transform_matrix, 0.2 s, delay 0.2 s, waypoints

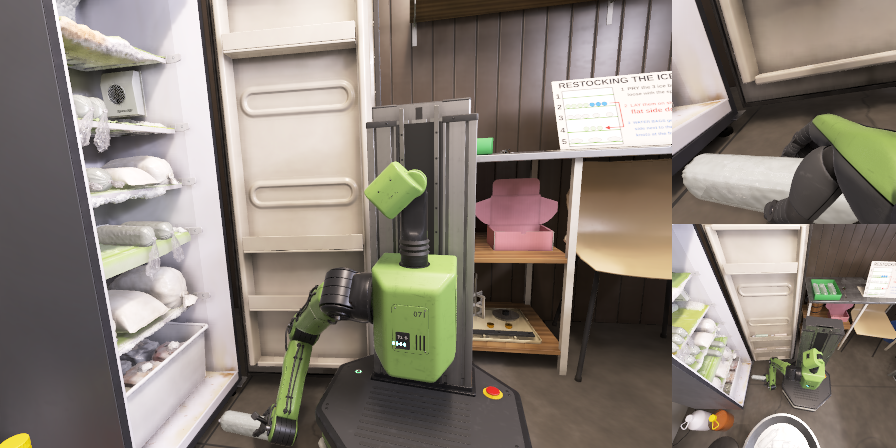R -24 -507 35, -7 -71 -70, -99 -2 12, 42, tips 15 17 124, 21 75 125, 4 74 126, -12 73 122. Base. Camera 840 102 882, -92 -33 -19, -33 94 -5
matrix: 0.097 -0.993 -0.072 -0.024 -0.701 -0.017 -0.713 -0.507 0.707 0.119 -0.697 0.035; gripper: 0.042; thumb: 0.015 0.017 0.124; index: 0.021 0.075 0.125; middle: 0.004 0.074 0.126; ring: -0.012 0.073 0.122
base: 0.000 0.000 0.000

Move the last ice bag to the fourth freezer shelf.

matrix: 0.073 -0.993 -0.091 -0.030 -0.672 0.019 -0.740 -0.505 0.737 0.115 -0.666 0.047; gripper: 0.028; thumb: 0.018 0.054 0.112; index: 0.021 0.053 0.120; middle: 0.005 0.061 0.122; ring: -0.012 0.067 0.121
base: 0.000 0.000 0.001
